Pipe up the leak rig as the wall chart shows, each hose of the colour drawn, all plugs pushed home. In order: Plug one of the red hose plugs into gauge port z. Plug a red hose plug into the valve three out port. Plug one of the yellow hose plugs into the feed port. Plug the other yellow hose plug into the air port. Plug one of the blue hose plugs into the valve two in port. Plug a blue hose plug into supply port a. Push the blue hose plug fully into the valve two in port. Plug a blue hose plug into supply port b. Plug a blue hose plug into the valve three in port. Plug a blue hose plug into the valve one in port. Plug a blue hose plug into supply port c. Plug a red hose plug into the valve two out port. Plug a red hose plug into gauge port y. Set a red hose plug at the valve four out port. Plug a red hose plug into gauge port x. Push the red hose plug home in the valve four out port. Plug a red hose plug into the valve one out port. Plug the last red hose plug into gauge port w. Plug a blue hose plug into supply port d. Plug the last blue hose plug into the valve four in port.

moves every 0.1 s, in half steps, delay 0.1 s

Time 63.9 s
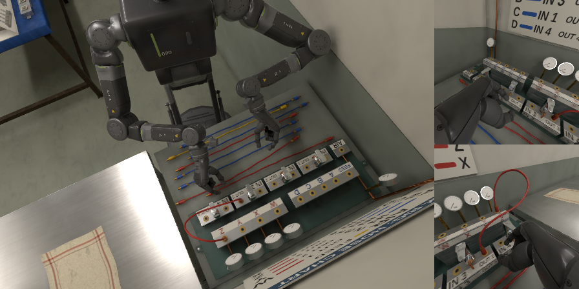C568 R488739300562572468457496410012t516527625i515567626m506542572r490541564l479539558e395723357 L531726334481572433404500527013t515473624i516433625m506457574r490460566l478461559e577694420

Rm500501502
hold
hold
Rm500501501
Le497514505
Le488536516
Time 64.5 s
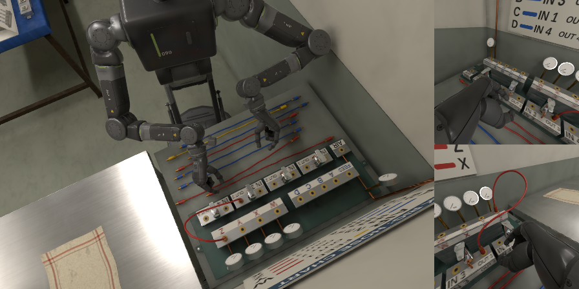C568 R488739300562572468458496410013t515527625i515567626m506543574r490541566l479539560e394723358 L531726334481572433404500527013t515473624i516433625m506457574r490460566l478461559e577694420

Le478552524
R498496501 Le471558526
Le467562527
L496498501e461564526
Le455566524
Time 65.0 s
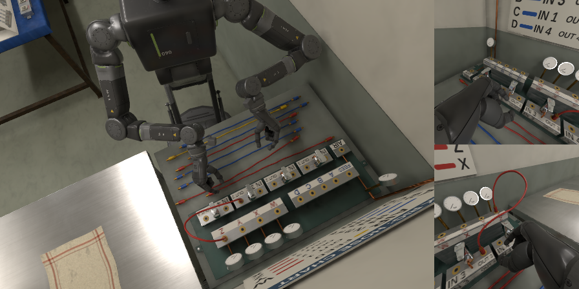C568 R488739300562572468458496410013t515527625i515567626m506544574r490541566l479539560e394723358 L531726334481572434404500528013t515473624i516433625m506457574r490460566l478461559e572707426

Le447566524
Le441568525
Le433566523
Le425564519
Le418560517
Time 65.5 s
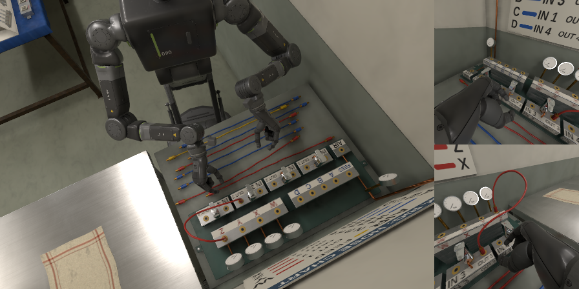C568 R488739300562572468458496409013t515527625i515567626m506544574r490541566l479539560e394723358 L531726334480572434404499528013t515473624i516433625m506457574r490460566l478461559e557724432

Le412558514
Le405552510
Le398546506
L500496500e394538503
Le397530500
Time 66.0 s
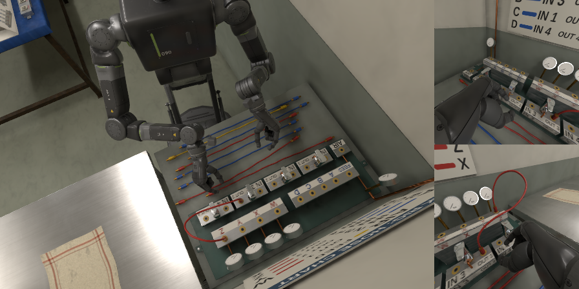C568 R488739300562572468458496410013t515527625i515567626m506544574r490541566l479539560e394723358 L531726334480572434404499528013t515473624i516433625m506457574r490460566l478461559e528740434

Le433518498
hold
hold
hold
B500500502
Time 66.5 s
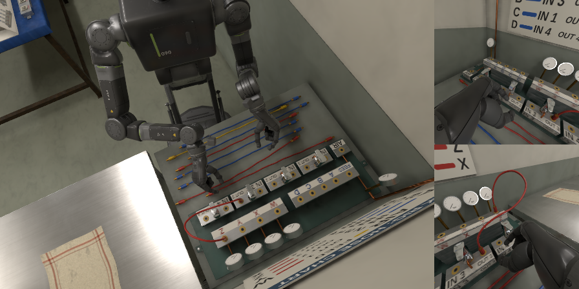C568 R487739300562572468458496410013t515527625i515567626m506544574r490541566l479539560e394723358 L531725334481572433404500528013t515473624i516433625m506457574r490460566l478461559e520742434

B498499511
B495497526
L497498503 B493495542
B491493555
B489492566
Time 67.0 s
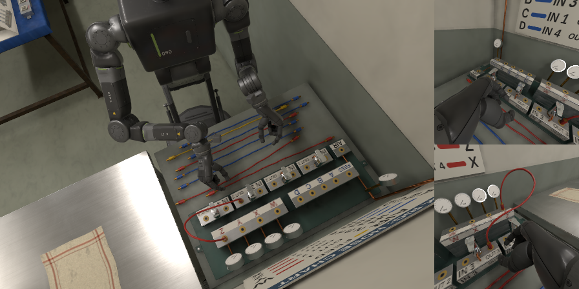C568 R495739304564572472464496407013t515527625i515567626m506544574r490541566l479539560e397723355 L536726341485572432402500521013t515473624i516433625m506457574r490460566l478461559e518742440

B488492571
B489492570
B489492568
B490492561
B492494549
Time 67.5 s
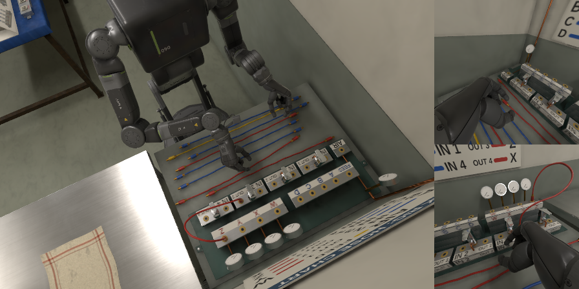C568 R518739324569572489488496401013t515527625i515567626m506544574r490541566l479539560e411723349 L549725369502572431400500496013t515473624i516433625m506457574r490460566l478461559e507742461

B494496533
B497498516
hold
hold
hold
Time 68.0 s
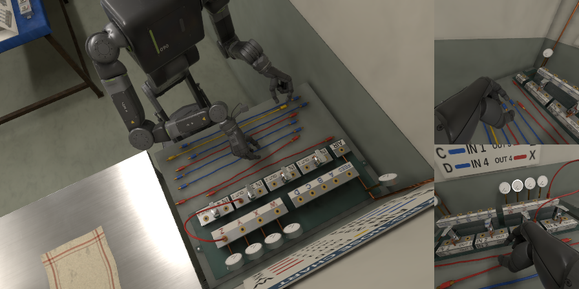C568 R526739334570572496499496400013t515527625i515567626m506544574r490541566l479539560e417723347 L551725382510572431401500485013t515473624i516433625m506457574r490460566l478461559e500742469

hold
hold
R468502503499500504500t500501500i500498500 L499502502508506496500t500501500i500499500e526494512
R436506504498498509500t500502500 L502508504517512491500t500498500i500502500
R410512506497496513500 L504512505523516487500t501486496i501514496m500500498r500500498l500500499
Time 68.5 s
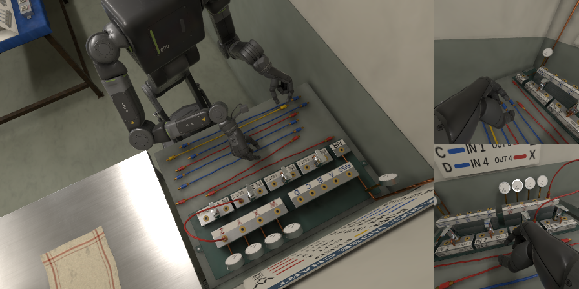C568 R524739333569573496499495400013t515527625i515567626m506544574r490541566l479539560e415723347 L552726382509573433401501487013t515473624i516433625m506457574r490460566l478461559e502741469

R398514507496496515500 L502514507527518485500t500499500i499503500m500499500r500500501l501500500
R393514508498496516500e414494484 L502514507528518484500t501489497i501510497m500500499r500500499l501500499
R391514507497496518500e412486483 L502516507528518484500t499506502i499494502m500500501r500500501l500500501
R394514506496496522500e419480483 L504516505527520485500t501495499i501505499m500500499r500500499l500500499
R398514507495494529500e430476486 L505516506527520485500t499507502i499493502m500500501r500500501l500500501
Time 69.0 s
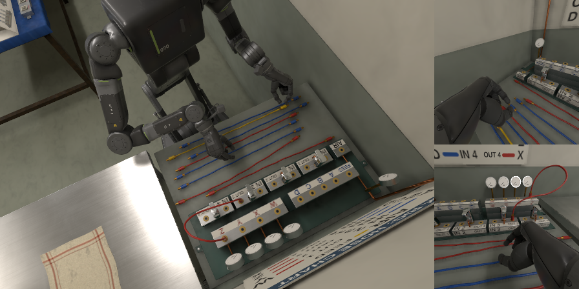C568 R498743335559581496503493400011t516529624i515565626m506544574r490541566l479539560e394723343 L553731384511586450401515504000t516464622i516442623m506456573r490460565l479461559e511739474

R412512506494494534500e451476485 L504516505528520486500
R427512507495492536500 L504516505529518485500
R441510505493492538500 L505518506528518484500t500503501
R448508502493492538500 L505518506528520484500e533482513
R454506505493492538500 L504518505527520485500e534480511
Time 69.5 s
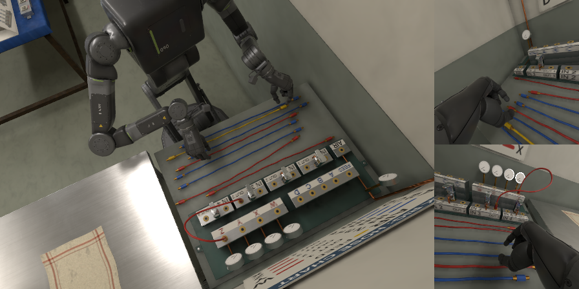C568 R475747336534594493511489401011t516529624i515565626m506544574r490541566l479539560e382717339 L554736387516594471407524526010t515471624i515435625m506456574r490460566l479461560e519735476

R459506504493492538500 L502518507527518485500
R461508505493492538500 L502518507529520485500
R465506503493494535500 L504516505525518487500
R478504503494496524500 L502510504516512492500
R492500501
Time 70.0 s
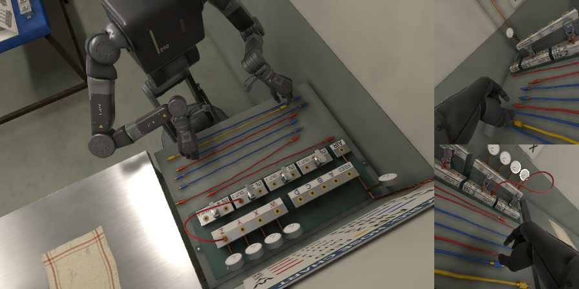C568 R463750337502599488522488403011t516529624i515565626m506544574r490541566l479539560e384715337 L555741389526596491417527548011t515471625i515435625m506456574r490460566l479461560e527731479

hold
hold
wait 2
R501500498 L500500500
R503502500
hold
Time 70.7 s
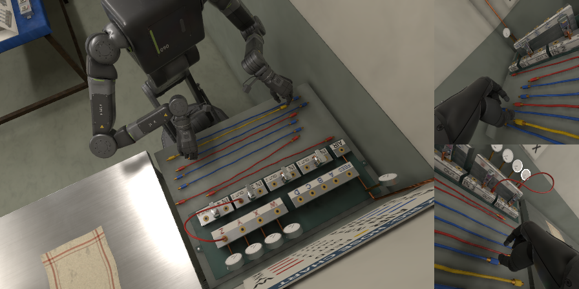C568 R462750337498599487523488403011t516529624i515565626m506544574r490541566l479539560e384715337 L555741389527596493418526551011t515471625i515435625m506456574r490460566l479461560e527730479

hold
hold
Re497508508
Re493532532
Re490552555
Re491558567
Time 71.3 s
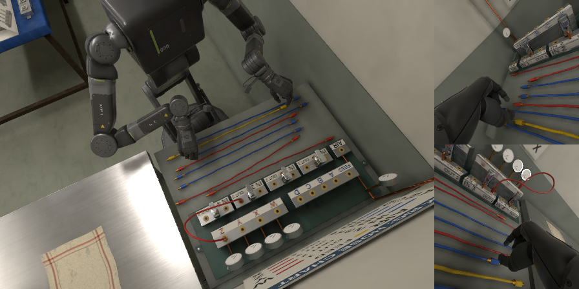C568 R462750337498599487523488403011t516529624i515565626m506544574r490541566l479539560e384718339 L555741389526596493418526550011t515471625i515435625m506456574r490460566l479461560e527730479

R500498500500500500500e495556572 L500498500
Re500556578
Re505552585
Re508548587
Re515544592
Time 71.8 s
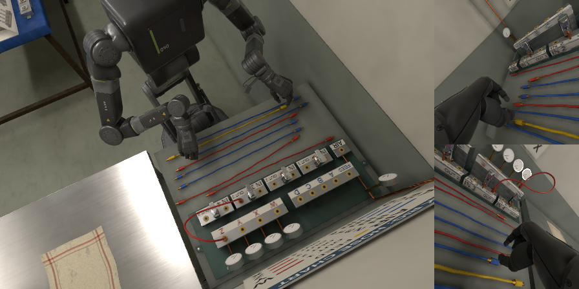C568 R462750337498599488523489403011t516529624i515565626m506544574r490541566l479539560e383732359 L556741389526596493418526550011t515471625i515435625m506456574r490460566l479461560e527730479

Re521540594
Re526532591
R497500500e518520562
Re506506525
hold
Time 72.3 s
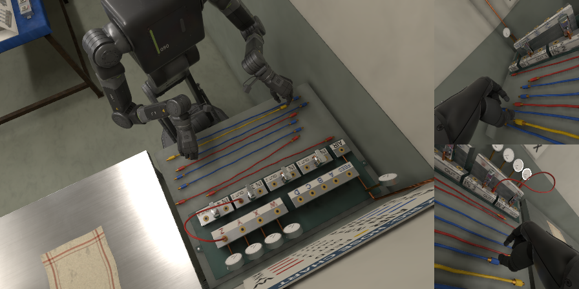C568 R462750337498599488523489403011t516529624i515565626m506544574r490541566l479539560e388741380 L556741389526596493418526550011t515471625i515435625m506456574r490460566l479461560e527730479

L500498497501500498500
hold
R496500499499500504500 L500502500504502498500
R480504503497496520500 L502510504513510493500
R468506503496494532500 L504516505524516486500
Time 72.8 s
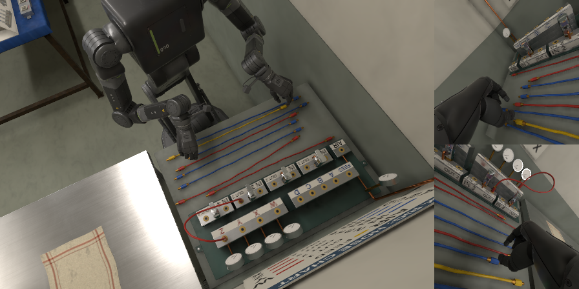C568 R462750337497599487523488403011t516529624i515565626m506544574r490541566l479539560e388741381 L556741389527596494418526551011t515471625i515435625m506456574r490460566l479461560e527730479

R463508502493492535500e497500500 L502518504528518484500
R460510502492492537500e499504514 L501520506528520484500
R461510505493492538500e500504523 L502520507528520486500
R461508505493492538500e498504522 L502520507528518486500
R462510503495492536500e496502525 L501520506527518485500
